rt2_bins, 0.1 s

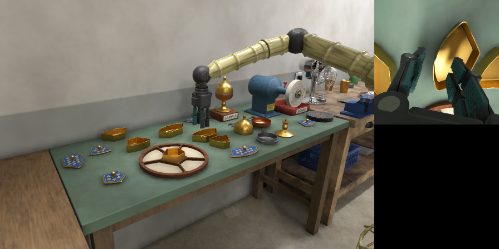R 864 -300 76, 1 0 -100, -85 53 -1, 45. Base. Camera 503 832 499, 34 -88 -34, -93 -36 -1

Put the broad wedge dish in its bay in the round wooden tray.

0 128 126 123 128 128 128 204 128 128 128
